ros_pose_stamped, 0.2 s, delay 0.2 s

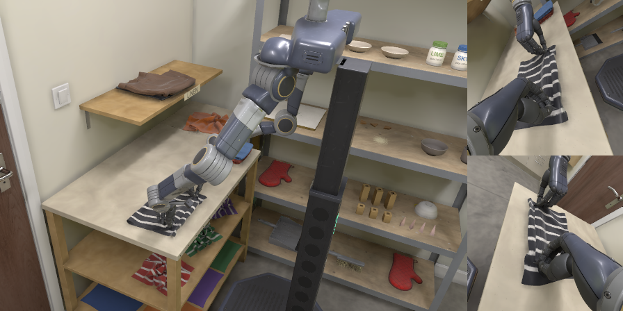R 411 38 836, 0 0 -100, 43 90 0, 0, tips 16 41 122, 21 55 125, 4 54 125, -13 51 122, -27 53 109. L 408 254 835, 0 0 -100, -34 94 0, 0, tips 16 -41 123, 21 -55 125, 4 -54 125, -12 -49 121, -28 -51 109. Base. Camera -208 1265 1837, 30 -81 -50, -92 -39 7
right_pose: {position: {x: 0.4106, y: 0.0378, z: 0.8360}, orientation: {x: 0.218, y: 0.976, z: 0.002, w: 0.001}}
right_gripper: {position: 0.0000}
right_thumb: {thumb_x: 0.0157, thumb_y: 0.0415, thumb_z: 0.1225}
right_index: {index_x: 0.0210, index_y: 0.0553, index_z: 0.1246}
right_middle: {middle_x: 0.0043, middle_y: 0.0538, middle_z: 0.1248}
right_ring: {ring_x: -0.0126, ring_y: 0.0508, ring_z: 0.1217}
right_little: {little_x: -0.0271, little_y: 0.0529, little_z: 0.1089}
left_pose: {position: {x: 0.4075, y: 0.2543, z: 0.8345}, orientation: {x: 0.170, y: -0.985, z: -0.001, w: 0.002}}
left_gripper: {position: 0.0000}
left_thumb: {thumb_x: 0.0159, thumb_y: -0.0414, thumb_z: 0.1231}
left_index: {index_x: 0.0211, index_y: -0.0553, index_z: 0.1252}
left_middle: {middle_x: 0.0042, middle_y: -0.0537, middle_z: 0.1253}
left_ring: {ring_x: -0.0122, ring_y: -0.0487, ring_z: 0.1213}
left_little: {little_x: -0.0277, little_y: -0.0512, little_z: 0.1093}
base: {forward: 0.0000, left: 0.0000, turn_left: 0.000}

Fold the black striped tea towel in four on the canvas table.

right_pose: {position: {x: 0.4034, y: 0.0363, z: 0.8231}, orientation: {x: 0.218, y: 0.976, z: 0.001, w: 0.001}}
right_thumb: {thumb_x: 0.0164, thumb_y: 0.0473, thumb_z: 0.1205}
right_index: {index_x: 0.0206, index_y: 0.0506, index_z: 0.1228}
right_middle: {middle_x: 0.0046, middle_y: 0.0517, middle_z: 0.1238}
right_ring: {ring_x: -0.0125, ring_y: 0.0515, ring_z: 0.1211}
right_little: {little_x: -0.0270, little_y: 0.0529, little_z: 0.1089}
left_pose: {position: {x: 0.4001, y: 0.2526, z: 0.8222}, orientation: {x: 0.171, y: -0.985, z: -0.001, w: 0.001}}
left_thumb: {thumb_x: 0.0159, thumb_y: -0.0475, thumb_z: 0.1207}
left_index: {index_x: 0.0206, index_y: -0.0492, index_z: 0.1230}
left_middle: {middle_x: 0.0046, middle_y: -0.0509, middle_z: 0.1241}
left_ring: {ring_x: -0.0122, ring_y: -0.0486, ring_z: 0.1213}
left_little: {little_x: -0.0275, little_y: -0.0516, little_z: 0.1093}
base: {forward: 0.0001, left: 0.0000, turn_left: 0.000}
